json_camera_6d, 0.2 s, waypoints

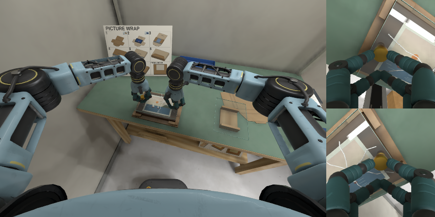R 53 -18 621, 0 57 82, 66 62 -43, 16, tips 18 -16 129, 19 16 130, -19 5 126, -19 -5 126. L -110 -52 646, 0 57 82, 97 -19 13, 16, tips 18 16 130, 19 -16 131, -19 -4 126, -19 5 126. Base. Head 0 55. Camera 575, 0 -57 -82
{"right": {"position": [0.053, -0.018, 0.621], "rotation": [0.754, -0.540, 0.375, 0.657, 0.620, -0.428], "gripper": 0.016, "thumb": [0.018, -0.016, 0.129], "index": [0.019, 0.016, 0.130], "middle": [-0.019, 0.005, 0.126], "ring": [-0.019, -0.005, 0.126]}, "left": {"position": [-0.110, -0.052, 0.646], "rotation": [-0.235, -0.796, 0.558, 0.972, -0.194, 0.133], "gripper": 0.016, "thumb": [0.018, 0.016, 0.130], "index": [0.019, -0.016, 0.131], "middle": [-0.019, -0.004, 0.126], "ring": [-0.019, 0.005, 0.126]}, "base": [0.000, 0.000, 0.000], "head": [0.001, 0.961]}

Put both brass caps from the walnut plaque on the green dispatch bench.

{"right": {"position": [0.053, -0.019, 0.621], "rotation": [0.755, -0.539, 0.375, 0.656, 0.621, -0.429], "gripper": 0.001, "thumb": [0.019, 0.013, 0.113], "index": [0.019, -0.026, 0.098], "middle": [-0.019, -0.024, 0.101], "ring": [-0.019, 0.024, 0.102]}, "left": {"position": [-0.110, -0.052, 0.645], "rotation": [-0.232, -0.796, 0.559, 0.973, -0.191, 0.132], "gripper": 0.001, "thumb": [0.018, -0.013, 0.112], "index": [0.018, 0.027, 0.097], "middle": [-0.019, 0.025, 0.102], "ring": [-0.019, -0.024, 0.102]}, "base": [0.000, 0.000, 0.000], "head": [0.002, 0.959]}
